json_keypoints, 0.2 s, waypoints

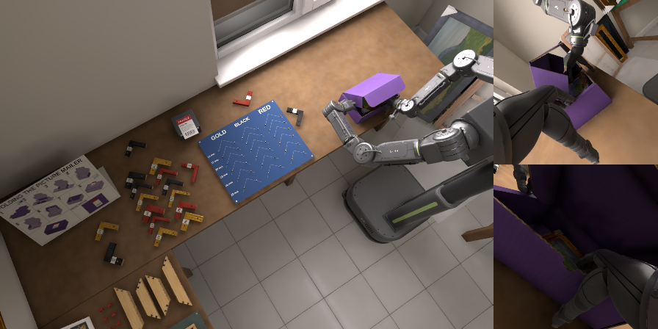R 443 -20 793, 20 -1 -98, 98 -5 20, 81, tips 13 -10 103, 18 89 104, 3 90 105, -11 90 102, -24 88 86. L 489 191 839, 2 -19 -98, -2 98 -19, 81, tips 13 11 103, 17 -88 105, 4 -89 105, -10 -90 102, -23 -87 86. Base. Camera 60 1050 2444, 27 -17 -95, -53 -85 -1
{"right": {"points": [419.9, -18.5, 910.4, 394.1, -17.0, 782.8, 492.6, -22.1, 802.5], "thumb": [13.3, -10.2, 103.4], "index": [18.0, 88.9, 104.0], "middle": [3.3, 89.5, 105.4], "ring": [-10.6, 90.1, 101.8], "little": [-23.8, 87.6, 85.8]}, "left": {"points": [485.8, 212.9, 957.1, 487.7, 239.9, 829.8, 489.7, 141.1, 848.6], "thumb": [12.5, 10.8, 103.1], "index": [17.4, -87.6, 104.7], "middle": [3.9, -89.2, 105.1], "ring": [-10.3, -90.4, 101.9], "little": [-23.3, -87.2, 86.1]}, "base": [0.0, 0.0, 0.000]}

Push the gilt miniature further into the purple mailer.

{"right": {"points": [411.0, 0.2, 927.7, 366.9, 1.2, 805.3, 467.3, -3.1, 810.4], "thumb": [12.9, -10.2, 103.3], "index": [18.0, 88.7, 104.0], "middle": [3.3, 90.2, 105.5], "little": [-23.8, 87.7, 85.7]}, "left": {"points": [484.8, 211.0, 952.7, 486.0, 240.5, 826.0, 487.8, 141.4, 842.8], "thumb": [13.2, 10.4, 103.5], "index": [17.4, -88.9, 104.3], "middle": [5.7, -82.2, 106.3], "ring": [-10.2, -89.7, 102.4], "little": [-23.6, -88.6, 85.9]}, "base": [0.0, -0.1, 0.000]}
